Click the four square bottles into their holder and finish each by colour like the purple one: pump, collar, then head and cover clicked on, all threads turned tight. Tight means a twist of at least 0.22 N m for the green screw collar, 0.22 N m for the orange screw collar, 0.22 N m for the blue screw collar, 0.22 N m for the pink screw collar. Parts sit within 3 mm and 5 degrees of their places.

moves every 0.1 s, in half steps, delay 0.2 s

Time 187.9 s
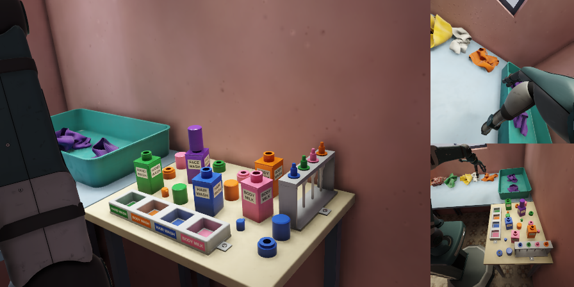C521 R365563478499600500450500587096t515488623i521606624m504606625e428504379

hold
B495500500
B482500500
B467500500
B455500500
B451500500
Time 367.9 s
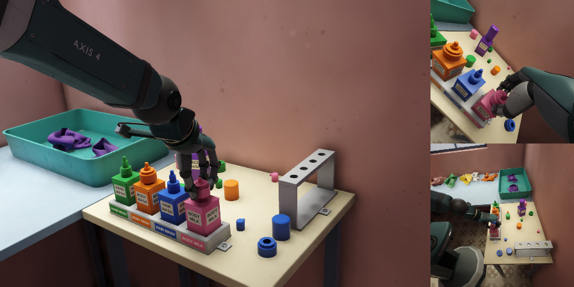C521 R485588424495600504559500581029t514524624i524569625m506569625e433495330

R501506487560572536500
R501504491540542523500
R500502496515514507500
hold
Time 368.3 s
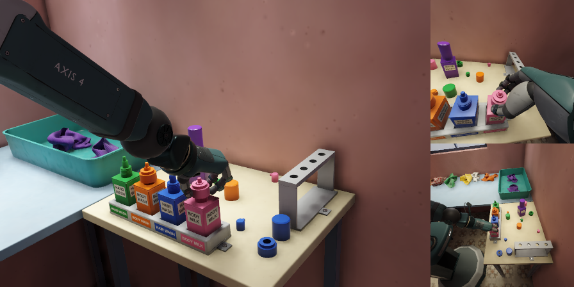C521 R485589424481585549593500537029t514524624i524568625m506568624e430495325

hold
R499500502
hold
R499500502497498501500t501507499i499496499m500498500
R499500502494496498500t499500500i500500499m500499500
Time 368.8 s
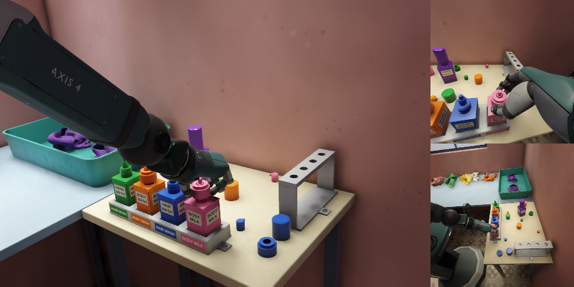C521 R486589423481584551594500535029t514524624i524568625m506568624e430495324

R497498508479478489500t500498500i500502500m500502500
R497496512454446472500t500497500i500504500m500504500
R496496514443422459500
R492496512448412452500
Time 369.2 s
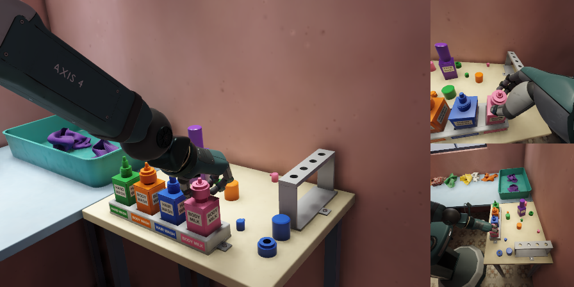C521 R485589424481588543591500542032t514522625i525570625m506569624e430495325

R490498508459408445500i500501500m500500501
R488500504470406440500t501499500m500500501
R487502501481408433500i499501500m500501501
R485504497491414425500
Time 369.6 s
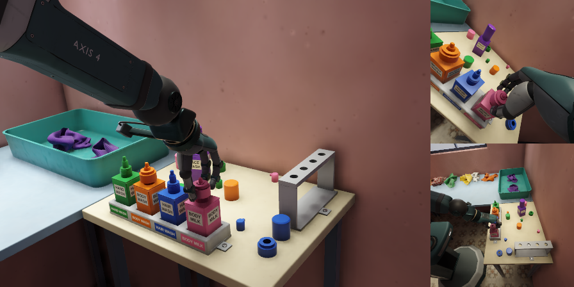C521 R485589424503600499547499588037t514520625i525573625m506573624e433495330

R488504497499436440500
R494500498501470469500
hold
hold
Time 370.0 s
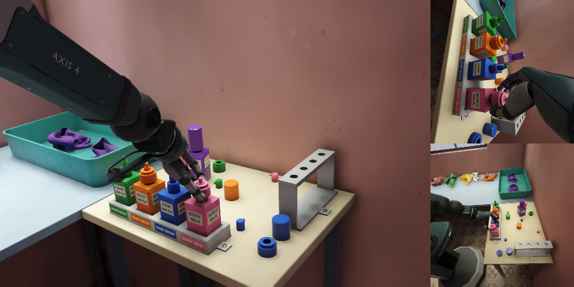C521 R485589424551586507488499599039t515520625i524574625m506573625e431495326

R498500499
Rt500506500i500495500m500496500
R500500500501502503500
R502500501498508511500m500496500
R503498502497518519500t500501500i501500500m501500500
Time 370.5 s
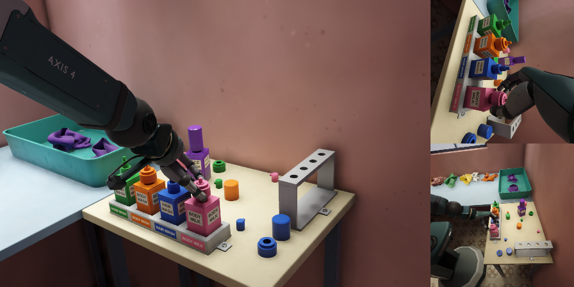C521 R484589424554584509485500599034t515522625i524571625m506572625e430495325

R508498503501536536500t500506499i500498500m500498500
R512498503505562555500t501511497i499496499m500496499
R512498503511578564500t502514497i499494499m500494498
R512498500520584561500
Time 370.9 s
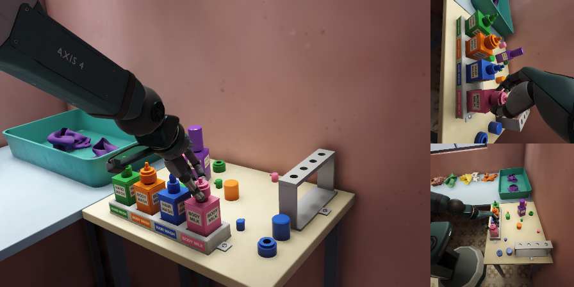C521 R485589424535594499506499600032t514524625i524570625m506571625e431495327

R510500495529586554500t502513497i499493498m500493498
R508502491538588551500
R506504487549584546500i499494499
R504506486559578541500t503513497
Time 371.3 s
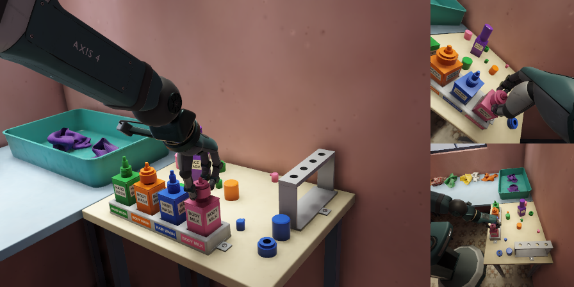C521 R485588424491599509565499576029t514525624i524569625m507570625e433495330

R502506489551558531500
R502504494526528515500
hold
hold
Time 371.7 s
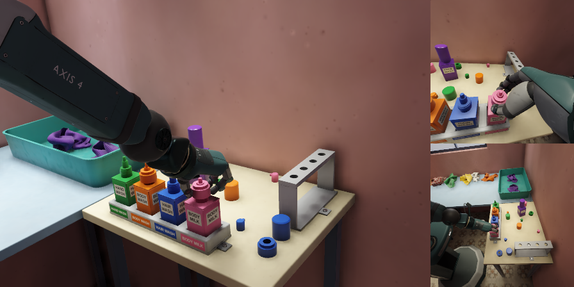C521 R485589424481584551594500535030t515525624i524569626m507570624e430495325

hold
hold
R499500502496496500500t502510498i499495499m500495499
R498500503487488494500t501503500i500498500m500498500
R496498509465462480500t500499500i500501500m500501500
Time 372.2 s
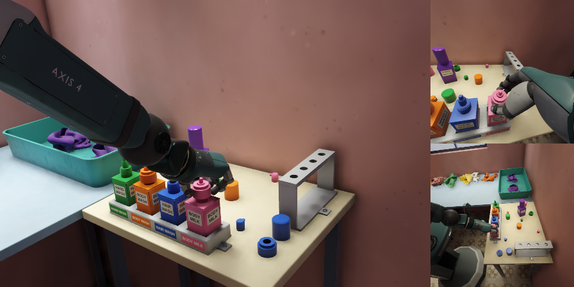C521 R486589423481584551594500535030t515525624i524569626m507570624e430495324

R496496514446432465500t499497500i500503500m500503500
R496496514444416454500t499497500i500504500m500504500
R492496509454410449500
R487498506465408444500t500498500i500503500m499500500
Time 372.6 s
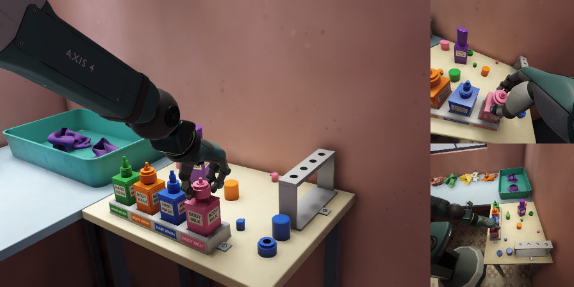C521 R485589424484596524580499560033t516523625i524570626m507572625e432495328

R486502503475408436500m500499500
R487504499486410429500i500501500
R486504496495422427500m500500501
R489502498500452452500i500499500
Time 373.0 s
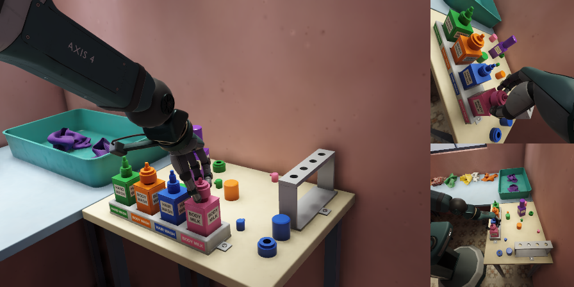C521 R485589424529596497514499599039t515520625i524575626m506573625e433495329

hold
hold
R500500500
hold
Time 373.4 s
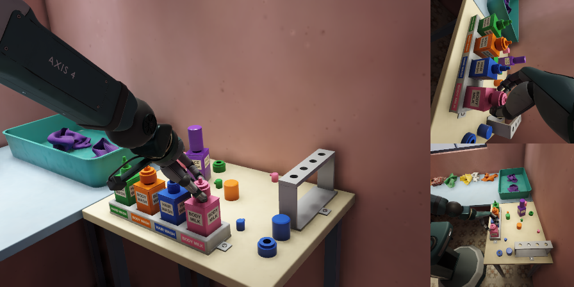C521 R484589424554584509484500599039t515520625i524574626m506573626e430495325

hold
hold
R501500498
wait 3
R500500500499500502500t500506500i500493500m500494500
R500500500500504504500
R502498501499514513500t500506500i500493500m500494500
R506498502499526528500t500504499i500497499m500499499
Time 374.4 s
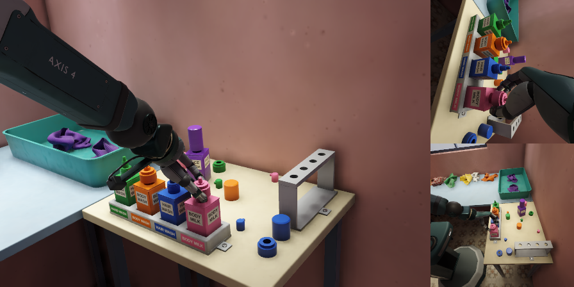C521 R484589424554584508485500599038t515520625i524573626m506573626e430495325

R509498504501548546500t501509498i499496498m500497498
R512498503506570561500t502514497i499494498m500495498
R512498500516582563500t503515496i499493498m500494498
R511498498525586557500t502512498
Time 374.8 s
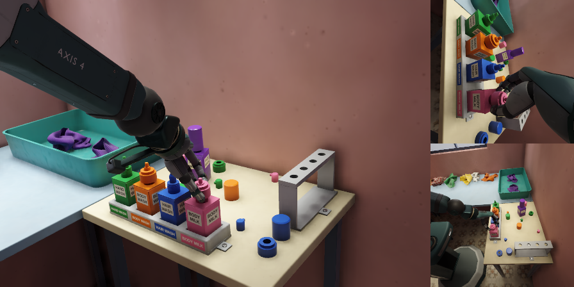C521 R485589424535594499506499600031t514523625i524569626m506569625e432495328

R510500492533588552500t502510498i499494499m500495499
R507502490542586549500t502512498i499493499m500494499
R503504488556582543500t503513497
R503506485560572536500t503514497i499493498
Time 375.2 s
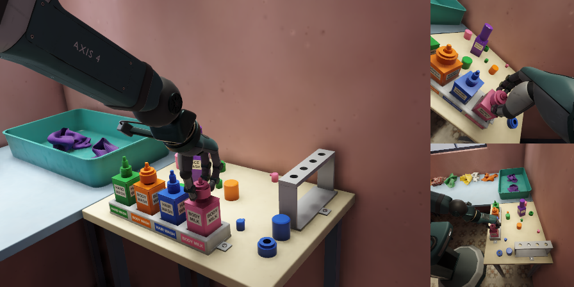C521 R485589424491599508565499576030t514524624i524568625m506569625e433495329

R502504489538542522500
R502502497513514509500
hold
hold
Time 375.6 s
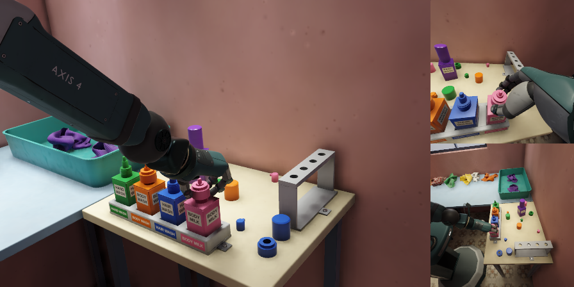C521 R485589423481584550593500536030t514524624i524568626m507569625e430495324

R499500502497496498500t502510498i499495499m500495499
R500500504489488495500t501504500i500498500m500498500
R498498511465462480500t500499500i500501500m500501500
R497496512446432465500t499497500i500503500m500503500
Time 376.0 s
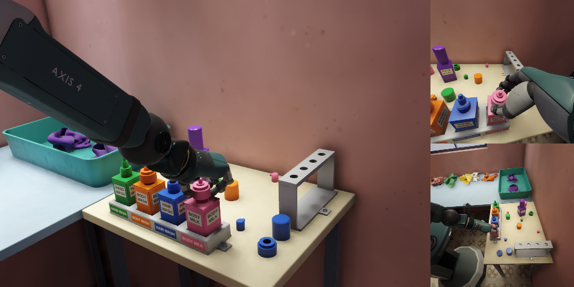C521 R486589423481584551594500535030t515524624i524568626m507569625e430495324

R494496513444416454500t499496500i500504500m500505500
R491496511454408449500
R488498507465408444500i500503500m500501500
R487502501475408436500t500500499
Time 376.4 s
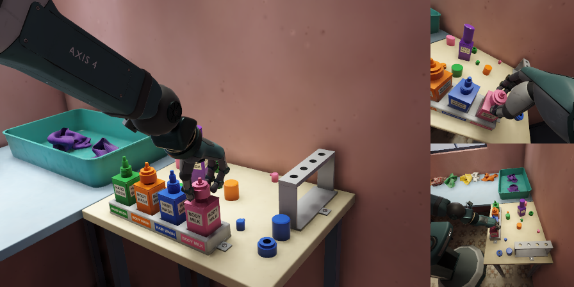C521 R486589424490599511569499573036t515521625i525571626m507572625e433495329

R487504499486412429500
R486504496495422427500t500501500
R489502498500452452500i499500499
hold
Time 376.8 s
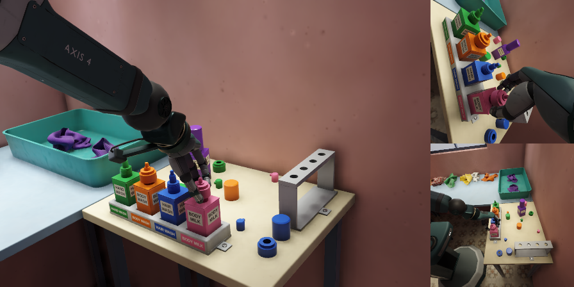C521 R485589424536593499506499600039t515519624i525574626m507573625e432495328

hold
R500500500
Rt500505500i500496500m500495500
R500500500499502502500
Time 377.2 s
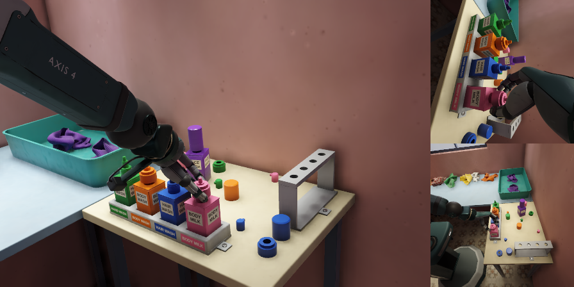C521 R485589424554584509484500599039t515520625i524574625m507573625e430495325

R500500500498504506500t500505500i500496500m500495500
R502498501497512515500t500500499i500496501m500501500
R505498503499526528500t501504499i500499500m500498499
R509498504501548546500t501510498i500498499m500496499
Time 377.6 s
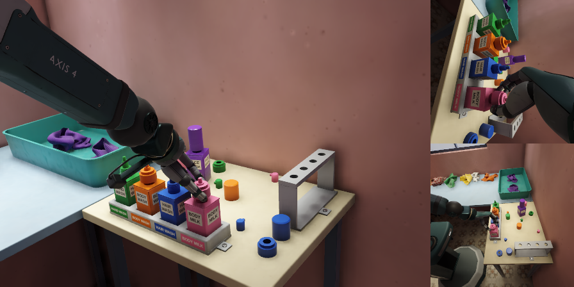C521 R484589424551586507487500599032t515523625i524571625m507570626e430495326

R512498503507570559500t501514497i499497498m500494498
R513498499516582563500t502510498i499497499m500495499
R512498496524588558500
R510500492535588553500i500496500
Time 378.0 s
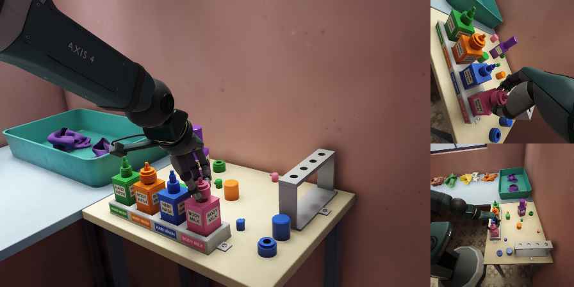C521 R485589424523597496521499598031t514524624i524570625m507570625e433495330

R507502490543586547500t502511498m499494499
R503504488554580542500t502512497i500495499
R503506488559570538500t502513497m499493498
R502506489540544523500m500493498
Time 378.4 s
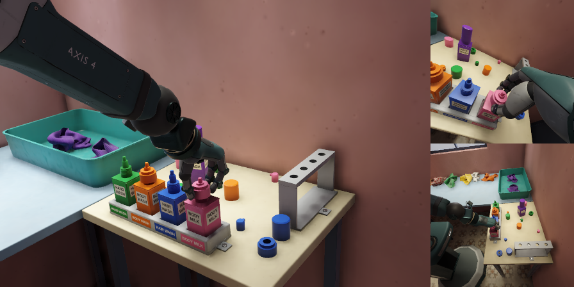C521 R485589424483595525581499558030t515525624i524570625m506570625e432495328

hold
Ri499495499
R499500502500500500500
R499500502t501509498i499496499m500495499
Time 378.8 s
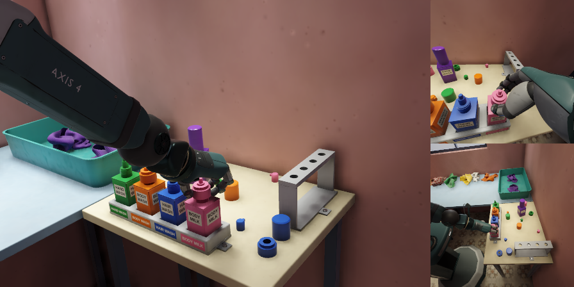C521 R485589423481584551594500534030t515525624i524570625m506570625e430495324

R499500502497496498500t500503500i500499500m500498500
R500500504487488494500t500499500i500501500m500501500
R498498511465462480500t500497500i500503500m500503500
R496496514446432465500i500503500m500503500
R494496513444416454500
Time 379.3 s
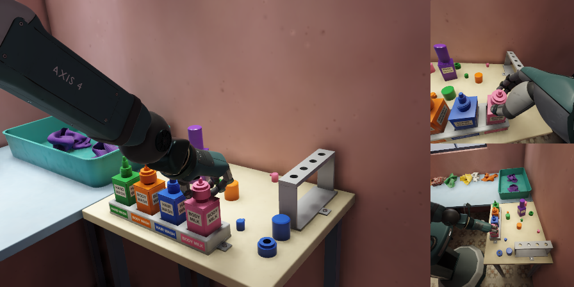C521 R486589423481586547592500538032t515523624i524571626m506570625e430495325

R493496510453410451500t500499500
R490498505465408444500t500499500
R486502503475406436500
R487504499486410429500
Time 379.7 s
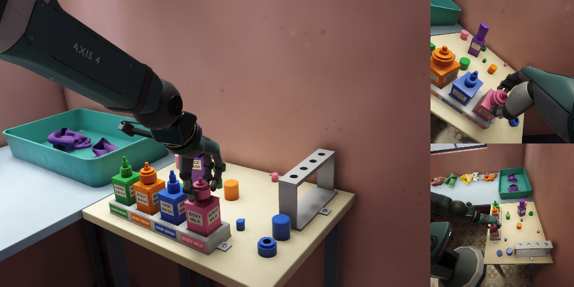C521 R485589424498600502555499583037t515521624i524573626m506573625e433495330

R486504496496422428500
R491502496500452452500
R496500500
hold
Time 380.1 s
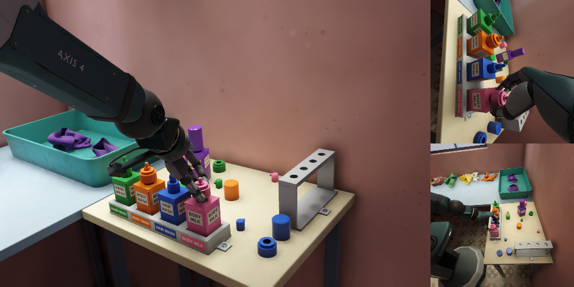C521 R485589424548588505491499600038t515521624i524573626m506573625e431495326

hold
R500500500501502503500t500505500i500494500m500496500
R502500501500504504500
R502498501497514515500i500494500m500496500
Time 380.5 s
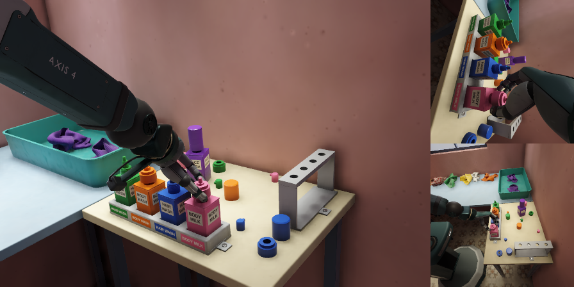C521 R484589424554584508484500599038t515520624i524573626m506573625e430495326

R504498500499526528500t501501500i499498500m500500501
R509498504501548546500t501506499i499497499m500499500
R512498503507570559500t501512497i499494498m500497498
R512498500516582563500t502514497i499493498m500495498
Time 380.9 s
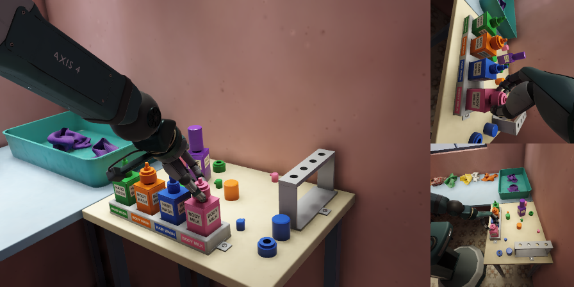C521 R485589424544590503495500600032t515522625i524569626m506570625e431495327

R512498496524588558500
R510500492535588553500i499492498m500495499
R508502491543586547500
R505502489554582542500
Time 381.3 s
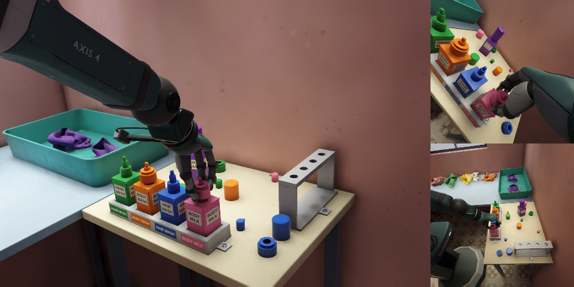C521 R485589424500600501552499586030t514525624i524569626m506570624e433495330

R501504487559572538500
R502504489540542523500
R502502497515514507500
hold
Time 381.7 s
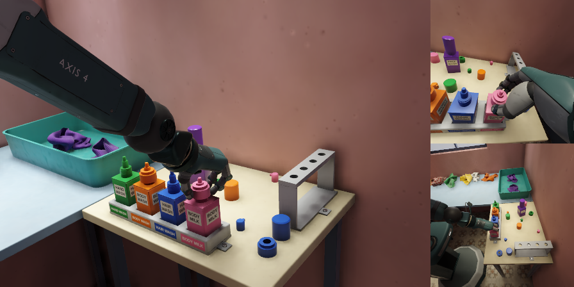C521 R485589424481587545591500540030t514524624i524569626m506569624e430495325

Rt504511498m500496500
Rt503507499i499495499m500498500
R499500502497496498500t501502500i500498500m500499500
R498498503489488495500t499499500i500501500m500501500
